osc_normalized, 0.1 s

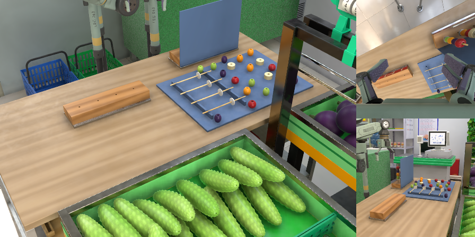R 490 84 252, 0 0 -100, 0 100 0, 120. Base. Camera 2050 -6 934, -78 10 -61, 14 99 -1

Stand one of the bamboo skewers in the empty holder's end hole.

[0.060, 0.018, -0.044, 0.014, 0.004, -0.028, -0.33, 0.000, 0.000, 0.000]
